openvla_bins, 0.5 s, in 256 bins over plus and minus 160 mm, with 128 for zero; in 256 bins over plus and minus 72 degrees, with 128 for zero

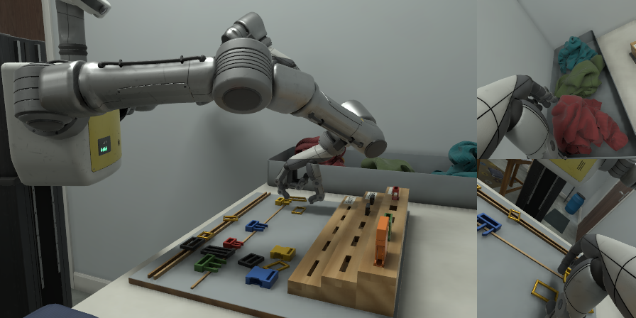R 148 101 977, -4 98 21, -89 -13 44, 30, tips 14 19 122, 16 82 124, 7 47 80, -10 43 71. L 142 -219 1291, 0 98 19, -100 -1 3, 104, tips 9 10 133, 25 -112 135, 6 -113 135, -11 -113 131. Base. Camera 329, 0 -98 -19

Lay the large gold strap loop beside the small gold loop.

130 148 132 129 128 129 60 128 132 127 129 123 128 128 128 128 128 128 128 128 128 128 128 128 128 255 128 128 128 128 128 128 128 128 128 128 128 128 128 128 128
